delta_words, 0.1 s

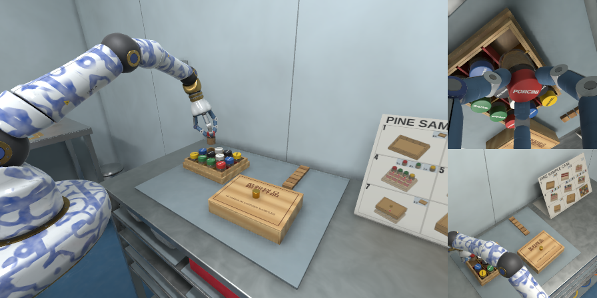R -75 295 882, 29 96 -6, 93 -29 -24, 31, tips 0 -22 145, 21 11 146, -21 12 146. Base. Camera 1282, -2 39 92, 100 5 0

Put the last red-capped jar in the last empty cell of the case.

R left 6 down 4 cw 2 close 15t500508496i486495494m515495494 B500500500
